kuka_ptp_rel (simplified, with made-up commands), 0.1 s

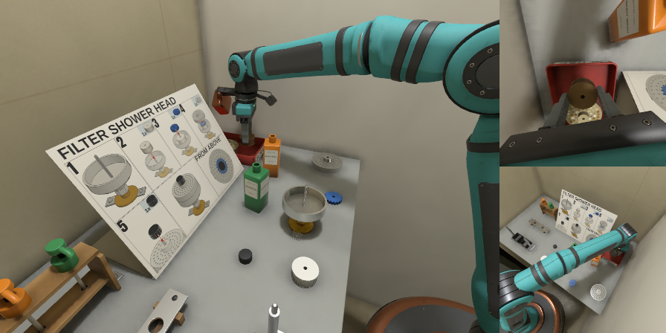R joints 19 19 84 0 77 -37, 807 -250 78, -1 0 -100, -32 95 0, 51. Camera 430 411 458, 41 -73 -56, -88 -48 -1

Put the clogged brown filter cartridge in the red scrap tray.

PTP_REL {A1 0.00, A2 0.02, A3 0.38, A4 0.00, A5 -0.39, A6 0.00}
GRIP(45.1)
